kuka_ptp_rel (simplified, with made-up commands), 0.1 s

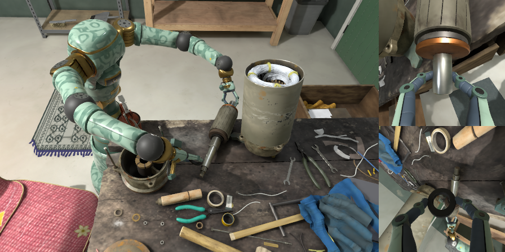R joints 119 38 -122 42 -30 63 -22, 599 -261 1044, 48 51 -71, -82 -4 -58, 35, tips 0 -23 97, 0 22 97. L joints 85 34 -71 67 -91 54 -163, 602 111 939, 50 -50 -71, -82 0 -57, 19, tips 0 16 96, 0 -14 96. Torso joints 315. Camera 736 -623 1668, -25 59 -77, 90 44 4

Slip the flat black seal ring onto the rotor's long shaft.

R: PTP_REL {A1 -2.29, A2 -0.81, A3 0.73, A4 -1.97, A5 0.47, A6 -0.33, A7 -1.49}
R: GRIP(31.1)
L: PTP_REL {A1 0.00, A2 0.03, A3 0.00, A4 0.06, A5 -0.02, A6 0.00, A7 0.04}
L: GRIP(4.6)
